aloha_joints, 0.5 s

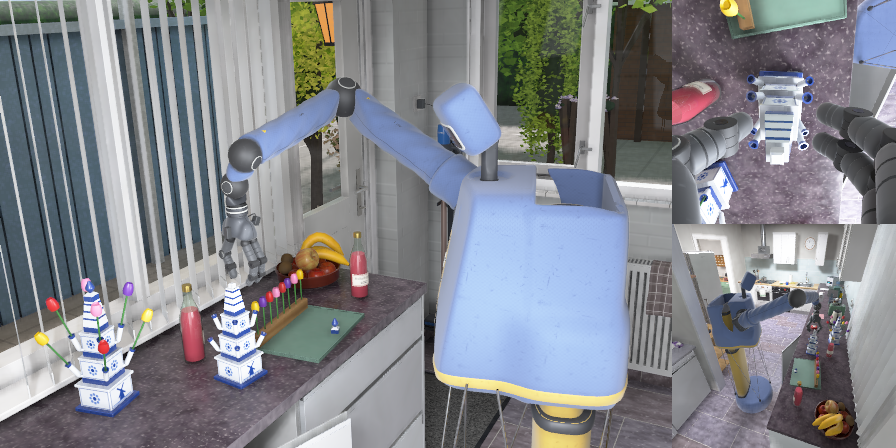R joints 124 24 -116 105 -71 27 11, 741 -67 1248, 0 0 -100, -92 38 0, 57, tips 0 -40 176, 15 39 178, -15 39 178. Torso joints 816. Base. Camera -47 1626 1950, 27 -92 -29, -96 -27 -5
[2.168, 0.412, -2.029, 1.824, -1.247, 0.472, 0.183, 0.37, 0.000, -0.040, 0.176, 0.015, 0.039, 0.178, -0.015, 0.039, 0.178, 0.816, 0.000, 0.000, 0.000]

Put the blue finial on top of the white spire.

[2.137, 0.600, -2.080, 2.011, -1.215, 0.372, 0.265, 0.22, 0.000, -0.027, 0.176, 0.015, 0.027, 0.178, -0.015, 0.027, 0.177, 0.816, 0.000, 0.000, 0.000]
